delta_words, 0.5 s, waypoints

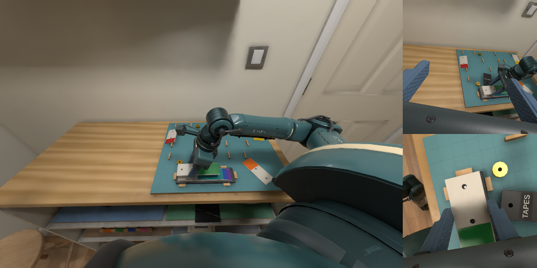R -32 395 289, -37 93 0, -1 -1 100, 49. L -276 45 117, 25 41 88, 97 -3 -26, 110. Base. Head -31 40. Camera 467, 0 64 77, 100 0 0

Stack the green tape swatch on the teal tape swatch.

R right 1 down 12 tipaway 0 close 13 B500500500 E501500
